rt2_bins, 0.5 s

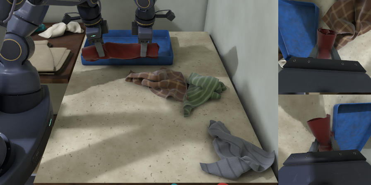R 334 304 113, 14 23 -96, -7 97 22, 38. L 488 307 112, -5 24 -97, 5 -97 -24, 39. Base. Camera 483 -653 611, -1 81 -59, 100 1 0

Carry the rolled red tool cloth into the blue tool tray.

0 127 135 128 129 129 122 179 128 131 127 128 129 122 178 128 128 128
